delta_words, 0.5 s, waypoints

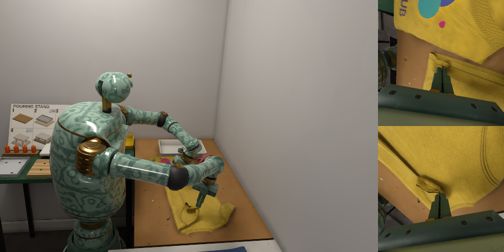R 100 806 1177, -25 97 -4, 95 23 -21, 2. L -20 835 1451, -42 90 -9, 88 43 21, 1. Base. Camera 878, 2 34 94, 100 -7 0

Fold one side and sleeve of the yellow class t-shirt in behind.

R right 16 down 32 away 5 tipnear 1 cw 2 tipleft 2 close 2 L right 7 down 14 away 1 tipleft 4 close 1 B500500500
